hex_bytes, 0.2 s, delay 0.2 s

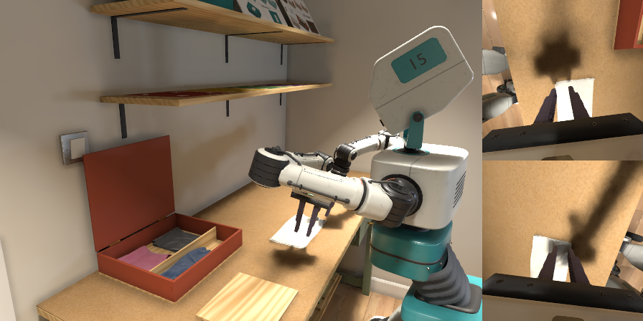R 329 548 1312, -28 96 7, 83 28 -48, 26. L 209 527 1096, -15 98 16, -89 -20 40, 31. Base. Camera 596, 0 25 97, 100 1 0

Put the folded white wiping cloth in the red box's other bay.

80380079C7C0800805C327E68457E5845855697BA3800800800
